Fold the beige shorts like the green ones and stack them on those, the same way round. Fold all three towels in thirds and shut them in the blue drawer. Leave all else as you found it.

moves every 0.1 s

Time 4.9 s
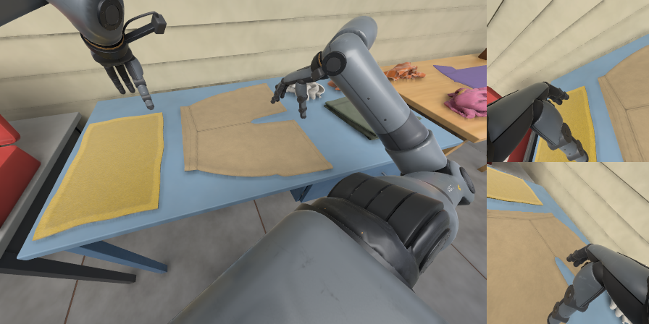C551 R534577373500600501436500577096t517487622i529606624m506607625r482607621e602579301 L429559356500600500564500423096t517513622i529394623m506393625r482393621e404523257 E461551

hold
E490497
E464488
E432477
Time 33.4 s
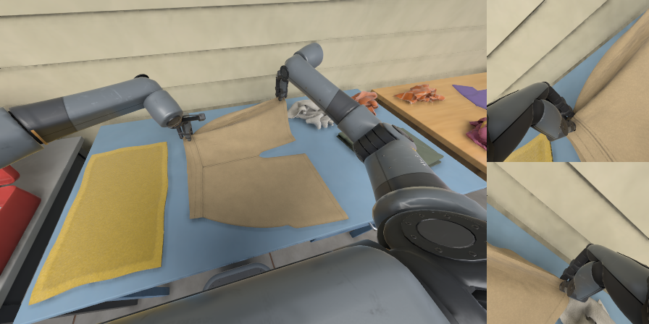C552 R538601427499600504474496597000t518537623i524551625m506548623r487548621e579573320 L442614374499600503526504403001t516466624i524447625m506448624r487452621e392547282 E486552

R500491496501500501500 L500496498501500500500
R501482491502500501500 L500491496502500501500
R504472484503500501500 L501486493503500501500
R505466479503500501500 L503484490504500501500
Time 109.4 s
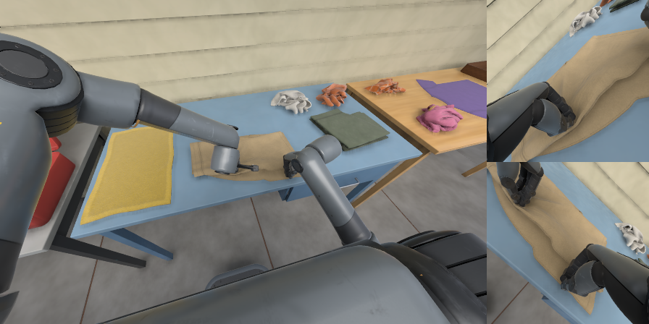C552 R544640346507598484466518592000t516541624i524552625m506551625r487551621e583620255 L489641351500600500500500400000t516456622i524449625m506452624r487453621e433528299 E486552

Rt503522491i499485494m500491497r500497500
Rt505531486i498479491m500488495
Rr500498500
hold
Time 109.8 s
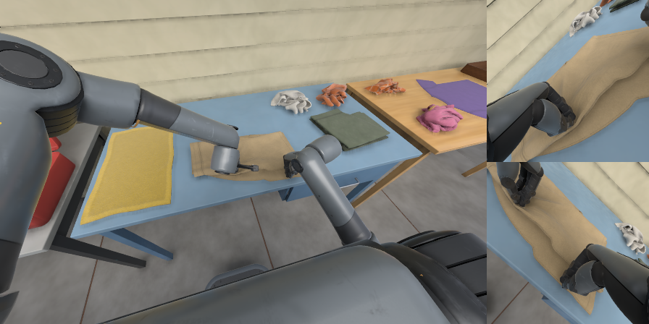C552 R544640346507598484466518592000t515544623i524549624m506549626r487548621e583620255 L489641351500600500500500400000t516456622i524449625m506452624r487453621e433528299 E486552

hold
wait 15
R500492501502501501500t506527487i499484493m500490495r500501500 L498491500500499500500t504478489i499516493m500507496r500499500
R501485502504501502500t503511495i500500499m500503499r499512502 L494482501500498500500t503490495i500505497m500497499r499492501
R503480504506501502500t501482501i502522503m500527503r497530503 L485476501500495500500t501512501i501488500m500485501r498476503
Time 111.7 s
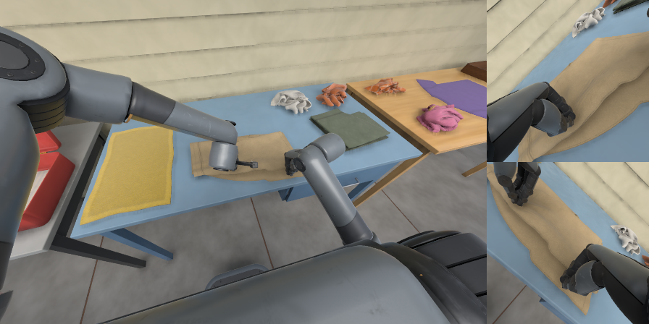C552 R544635347504599488467513593000t515544623i524551625m506552625r487554622e583620255 L487636351500600500503500400000t517456622i524447625m506450624r487448622e432525298 E486552

R505480507507502502500t501468501i504538501m500538500r497538500 L475476499500494500500t501520501i502480500m500473502r498477500
R507485508506503502500t500466501i503536500m500529500 L466483497500494500500t500526502i502479500m500480501
R508492508504502501500t501473499m500512497 L460492495500494500500i501485500m500488499r499493498
R509496509503502501500i501509497m500507498r499506499 L457497494499494500500m500494499r499494499
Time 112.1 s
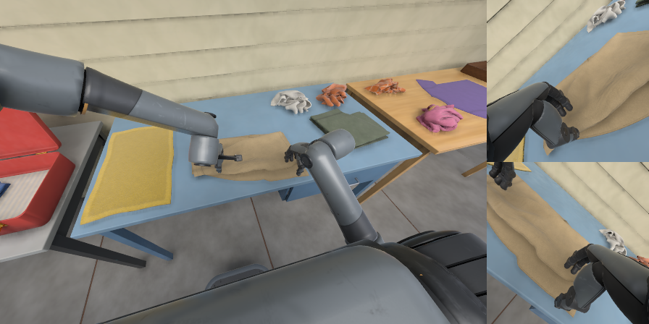C552 R548630351502600495469505595060t516509624i527587626m506584625r484588622e583620255 L471629350501600501512501401037t517480623i526426625m506427625r485428621e422519293 E486552

R510498509503502501500r500502499 L456498494499495500500t500504500e477490486
R511501510503502501500 L458501495500495501500i500499500
R511504510503503501500 L462505495500495501500
R508508509 L473512497500496500500
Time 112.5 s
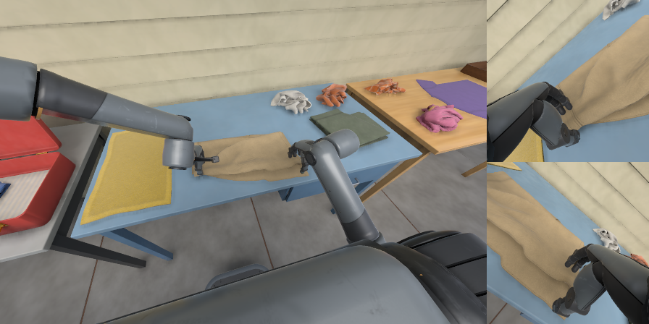C552 R552631356500600499473501596068t517505623i527589624m506589625r484589621e583620255 L454631347500600501519500402042t517482623i526424625m506424625r485424621e412516287 E486552

R504511506501501500500 L485516500
R502508503 L494512501500499500500
hold
hold
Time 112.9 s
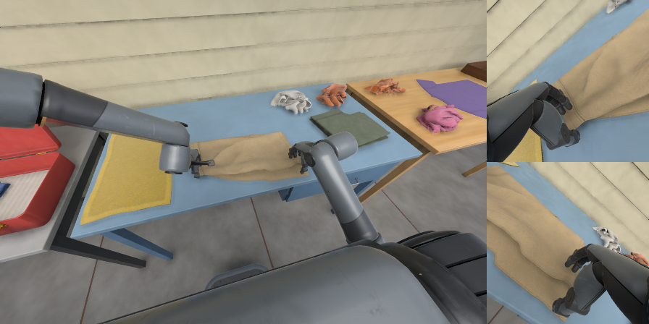C552 R553634357500600500473500596068t517505623i527589624m506589625r484589621e583620254 L451635347501600500521500402042t517482623i526424625m506424625r485424621e411519287 E486552

hold
hold
hold
R498502500t500506500i499494500m500495500r500495500 L500501500
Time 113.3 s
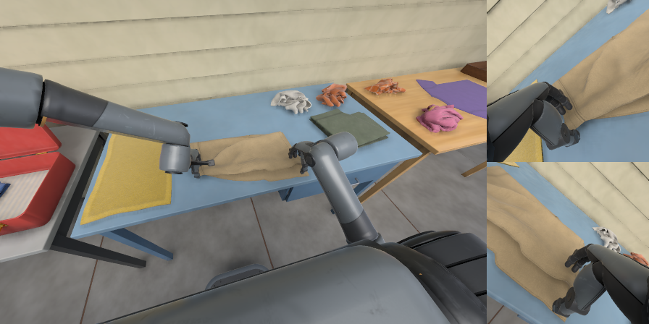C552 R553634357500600500473500596068t517505623i527589624m506589625r484589621e583620254 L451635347500600500521500402042t517482623i526424625m506424625r485424621e411519287 E486552

R497503499 L500503500
R496505498m500495500r500495500 L500506500
R495506498t500504500i500498500m500499500 L500507500
R494507498t501509500i500495500m500498500 L500508500
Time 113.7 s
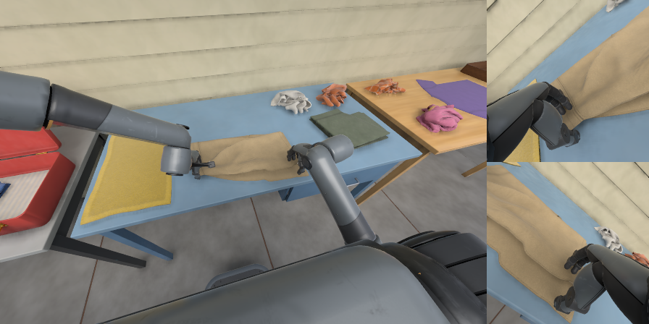C552 R551636356500600500473500596056t517511623i527583624m506584625r484583621e582620253 L451637347500600500521500402042t517482623i526424625m506424625r485424621e411521288 E486552

R494507498t500500501i500500501m500499500 L501508499
R495506498t500498500i500501500 L501506499
R497504498 L500504500
L500502500
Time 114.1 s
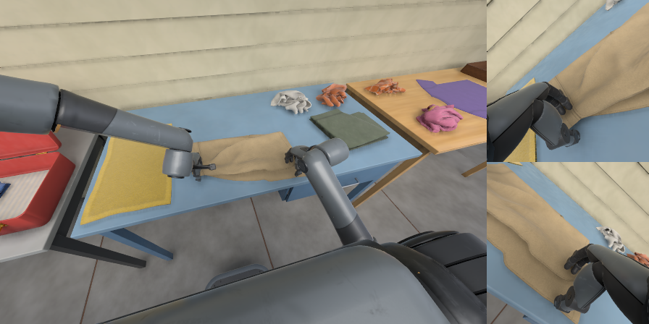C552 R549638355500600500473500596055t517511624i527583625m506583625r484583621e581621252 L452640347500600500521500402042t517482623i526424625m506424625r485424621e411523290 E486552

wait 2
R499501500 L500501500
R499503500 L500503500
R500504500 L500504500
R500504500 L500504500
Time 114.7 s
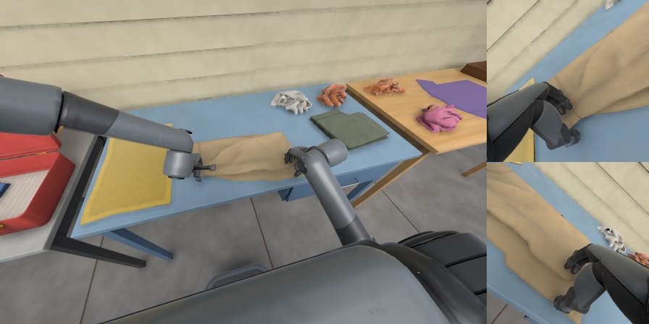C552 R549639355500600500473500596056t517511623i527583624m506583625r484583621e581621252 L452641347500600501521500402042t517482623i526424625m506424625r485424621e411524290 E486552

R500504500 L500503500
hold
hold
Li500499500
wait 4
Ri500500501
hold
hold
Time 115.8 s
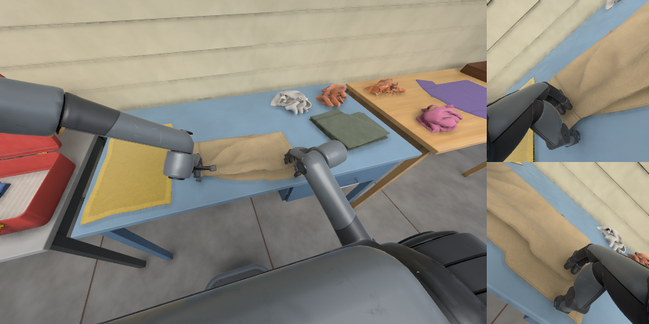C552 R549640356500600501473499596056t517511623i527583625m506583624r484583621e581621252 L452641347500600501521501402042t517482623i526424624m506424624r485424621e411524290 E486552

hold
Li500498501
hold
Ri500501499
hold
R500502500
R500502499t500505500i500495500m500495500r500495500 Lt500495500i499506500m500505500r500505500
R501502498
R501502498t500505500r500495500 L500501500i499507499m500505500r500505500
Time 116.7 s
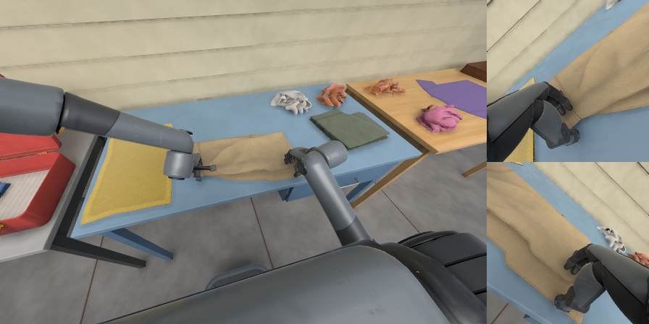C552 R549640355500600501473499596050t517514623i527580625m506581624r484580621e581621251 L452641348500600501521501402036t517479623i526427625m506427624r485427621e411524290 E486552

R501502497499501499500t500504500i500495500m500495500r500495500 Lt500496500i499508499m500505500r500505500
R501502496t500504500i500495500m500495500r500495500 Lm500505500r500505500
R501501496499500500500m500495500r500495500 Lt500496500i500505500m500505500r500505500
R502502497t500504500i500495500m500495500r500495500 Lt500496500i500505500m500505500r500505500
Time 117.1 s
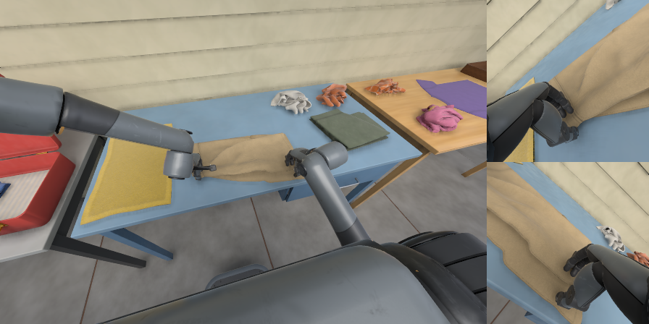C552 R549640354500600501474499597042t517518623i526577625m506576624r485574621e581621250 L452641347500600501521501402026t517475624i525434625m506432624r486433621e411524290 E486552

R502502497i500495500m500495500r500495500 Lt500496500i500505500m500505500r500505500
R502502496t500504500i500495500m500495500r500495500 Lt500496500i499505500m500505500r500505500
R502502496t500504500i500495500m500495500r500495500 Lt500496500i499506500m500505500r500505500
R501501496t500504500i500495500m500495500r500495500 L500502499t500496500i499506500m500505500r500505500
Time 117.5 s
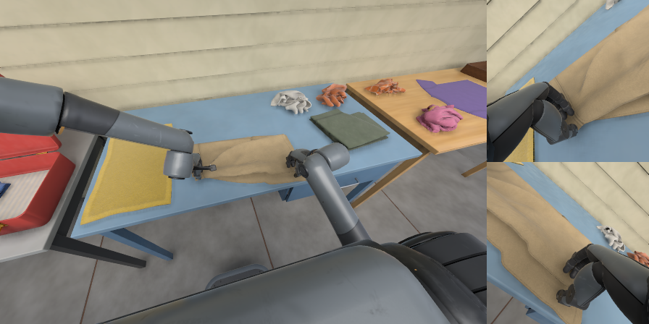C552 R549640353500600501474499596033t517522623i526572625m506571624r486568621e581621248 L452641347500600501521501402016t517471624i525439625m506437625r486439621e411524290 E486552

R501502497t500504500i499495500m500495500r500495500 Lt500495500i499506500m500505500r500505500
R501502497t500504500i499494500m500495500r500495500 Lt500495500i499507500m500505500r500505500
R502502497t500504500i499494500m500495500r500495500 Lt500495500i499507500m500505500r500505500
R502502496t500504500i499494500m500495500r500495500 Lt500495500i499508499m500505500r500505500
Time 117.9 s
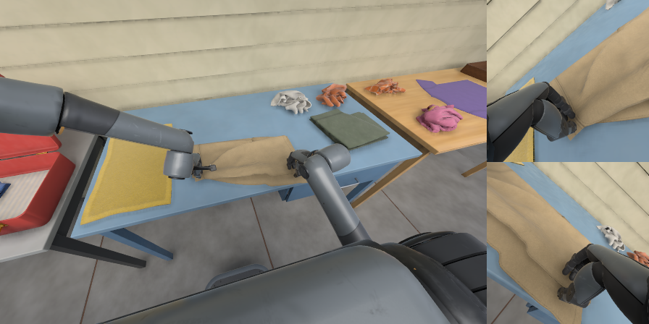C552 R550640352500600501474499596023t517527624i525567625m506566625r486562621e582621247 L452641347500600501521501402005t517466624i524446626m506443625r487445621e411524290 E486552

R502502496t500504500i499493500m500495500r500495500 Lt500495500m500505500r500506500
R502502497t500504500i499493499m500495500r500495500 Lt500495500m500506500r501506500
R501502497t500504500i499492499m500495500r500495500 Lt500494500i500502499m500505500
R501502496t500504500i499493499m500494500r500495500 Lt500494500m500506500
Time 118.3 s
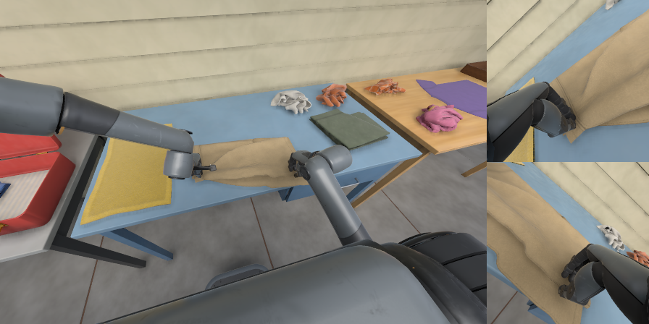C552 R550640350500600500474500596012t517531624i525560625m506561625r487556621e582620246 L452641347500600501521501402000t517462624i524451624m506448625r487452621e411524290 E486552

R501502496t500505500i499494500m500495500r500495500 Lt500493499
Rt500505500i499495500m500495500r500495500 Lt501491497i500503499m500503498
R501501499t500505500i499494500m500494500r500495500 L500502499t503480492i499510496m500506496
R501502499t500505500i499493499m500494500r500496500 Lt504471487i499516493m500508495
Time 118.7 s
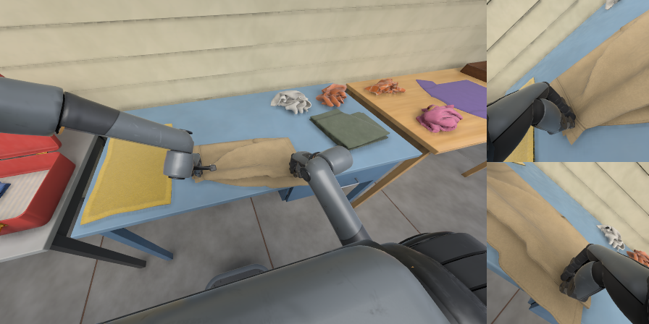C552 R550640349500600500474500596001t517537624i524554625m506555625r487550621e582620245 L452641347500600501521501402000t516458624i524449625m506451624r487453621e411524290 E486552

Rt500505500i499493499m500494500 Lt505470486i498518492m500508496
Rt500505500m500494500
Rt500506500r500499500
Rt500508499
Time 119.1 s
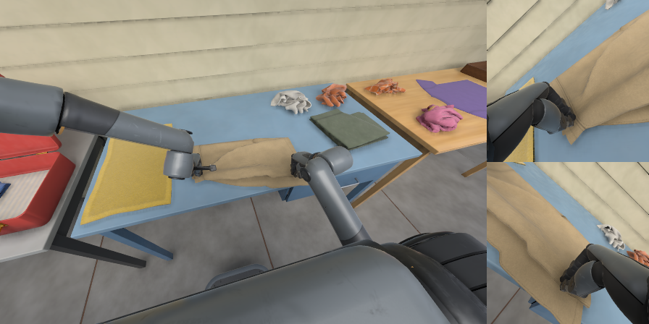C552 R550640349500600500474500596000t516539625i524550625m506548625r487548621e582620245 L452641347500600501521500402000t515456623i524450625m506451624r487453621e411524290 E486552

Rt501514495i499492497m500496497
Rt503525490i499486494m500493496
Rt505532484i498481491m500491494
hold
Rt505530486m500491495
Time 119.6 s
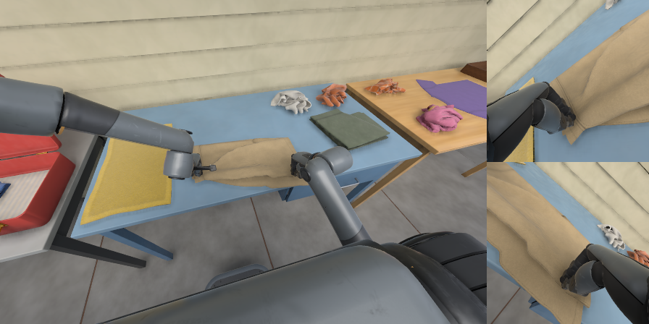C552 R550640349500600500474500596000t515543624i524549624m506548625r487547621e582620245 L452641347500600501521500402000t515456623i524450625m506451624r487453621e411524290 E486552

R500496502 L500496501
R500488504 L501488502
R498481511 L504481508
R495478521 L507479517500499500500
